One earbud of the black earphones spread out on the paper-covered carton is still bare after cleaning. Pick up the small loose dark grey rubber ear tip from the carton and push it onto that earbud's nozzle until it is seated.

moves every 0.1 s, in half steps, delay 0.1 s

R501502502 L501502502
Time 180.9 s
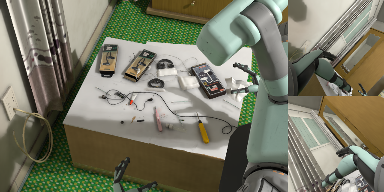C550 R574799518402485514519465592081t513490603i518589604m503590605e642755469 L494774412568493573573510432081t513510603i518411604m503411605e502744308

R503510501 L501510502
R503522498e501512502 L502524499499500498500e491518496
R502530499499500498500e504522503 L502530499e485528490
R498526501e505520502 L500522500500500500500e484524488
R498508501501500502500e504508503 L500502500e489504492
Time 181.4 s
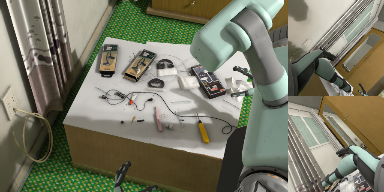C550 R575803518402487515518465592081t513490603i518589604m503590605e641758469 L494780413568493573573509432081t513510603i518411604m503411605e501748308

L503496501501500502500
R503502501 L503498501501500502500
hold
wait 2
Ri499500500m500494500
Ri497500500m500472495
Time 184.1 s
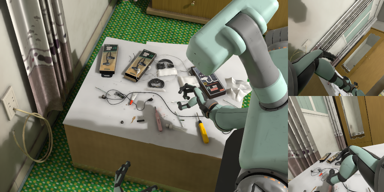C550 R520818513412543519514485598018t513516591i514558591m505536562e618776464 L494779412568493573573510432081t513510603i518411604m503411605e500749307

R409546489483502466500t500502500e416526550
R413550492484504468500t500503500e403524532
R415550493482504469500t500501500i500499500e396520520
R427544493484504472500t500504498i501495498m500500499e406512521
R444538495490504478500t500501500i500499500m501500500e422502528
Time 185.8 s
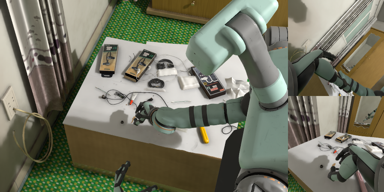C550 R488838509437577510515500599012t514522591i515557592m505536563e582782475 L494779412568493573573510432081t513510603i518411604m503411605e500749307

hold
R489508504499502498500
R474518508498502497500
R466524510499500494500
R465526511499500494500
R464530509499500494500
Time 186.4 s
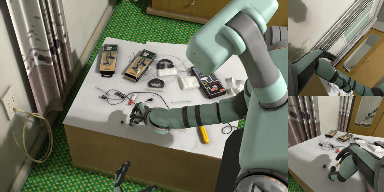C550 R483841510439579510516500599012t514522591i515557592m505536563e575781476 L494779412568493573573510432081t513510603i518411604m503411605e500749307

R466534510499500494500
R476530507500500496500
R486522503
R492516502
R498512501
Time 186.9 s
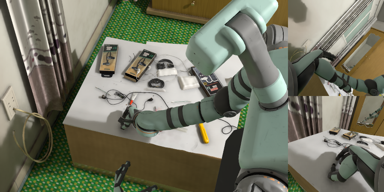C550 R476849512442581510516500599012t514522591i515557592m505536563e560778476 L494779412568493573573510432081t513510603i518411604m503411605e500749307

hold
hold
hold
Rt500505500i500495500
hold
Ri500495500
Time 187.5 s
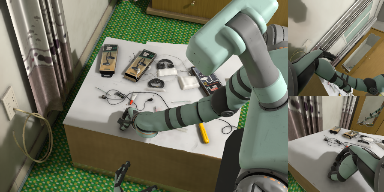C550 R475850512442581509516500599008t514525591i515554592m505536563e559778476 L494779412568493573573510432081t513510603i518411604m503411605e500749307

R500504500i501495500
Ri501495500
Rt500501500i501495500
R501502502t500502500i500495500
Rt500503500i500495500
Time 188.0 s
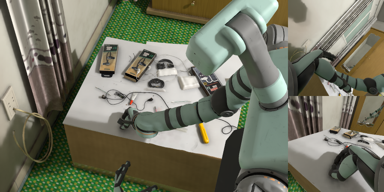C550 R475850512442581509516500599003t515527590i516548592m505536563e559778476 L494779412568493573573510432081t513510603i518411604m503411605e500749307

Rt500504500i501495499
R500504500t500500499i500499499
R500504500t500502498i501497497m500500498
Rt500503498i500496497m500500497
hold
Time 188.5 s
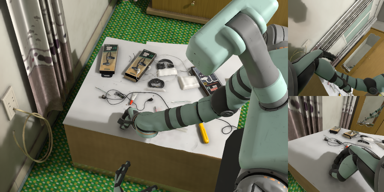C550 R475850512442581510516500599001t515528590i516546592m505536562e559778476 L494779412568493573573510432081t513510603i518411604m503411605e500749307

Rt500502499i500497499m500500497
Rm500500497
hold
hold
R500498500
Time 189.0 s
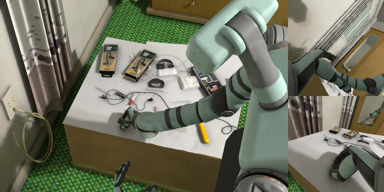C550 R475850512442581510516500599001t515528590i516545592m505536558e559778476 L494779412568493573573510432081t513510603i518411604m503411605e500749307

R501494502
R507484505
R515478510
R526478522
R538480531
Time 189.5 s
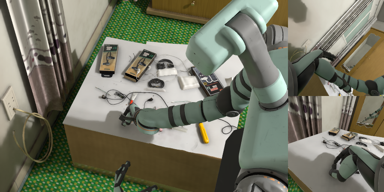C550 R479846515443581509516500599001t515527590i516545592m505536557e566779477 L494779412568493573573510432081t513510603i518411604m503411605e500749307

R549484539500500500500
R554488543
R555494545t500503499
R555498545
R556500546
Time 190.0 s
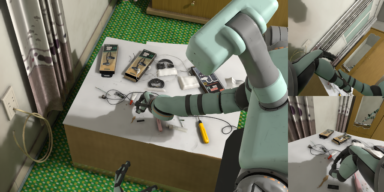C550 R492842525443582509516500599001t515528590i516545592m505536557e579780482 L494779412568493573573510432081t513510603i518411604m503411605e500749307

R556502546
R550506540
R541508536
R528510530
R519514521
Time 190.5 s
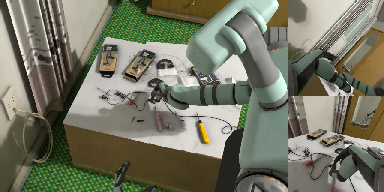C550 R505843537443581509516500599001t515528590i516545592m505536557e590778488 L494779412568493573573510432081t513510603i518411604m503411605e500749307

hold
R502504503
hold
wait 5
R499502498
hold
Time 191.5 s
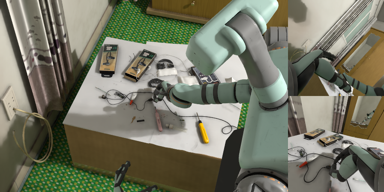C550 R506844538443581510516500599001t515527590i516546592m505536557e590778489 L494779412568493573573510432081t513510603i518411604m503411605e500749307

hold
hold
R495504503
R489506504
R489508504
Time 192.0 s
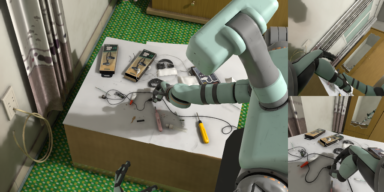C550 R505845539443581509516500599001t515527590i516546592m505536557e589778489 L494779412568493573573510432081t513510603i518411604m503411605e500749307

R490510503
R492508502
R497508502
R501508502
R501508502
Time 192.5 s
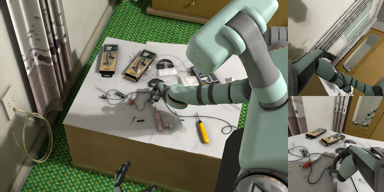C550 R503846539443581509516500599001t515527590i516546592m505536557e586778489 L494779412568493573573510432081t513510603i518411604m503411605e500749307

R500508500
R500508500
R500508500
R500510500
R500510500
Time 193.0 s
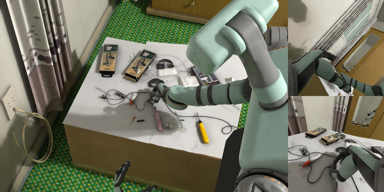C550 R503847539443581510516500599001t515527590i516546592m505536557e585778489 L494779412568493573573510432081t513510603i518411604m503411605e500749307

R500510500
R501510502i501496498m500501499
R503510501t501504499
R502508499m500501498
Rt500505499m500500498
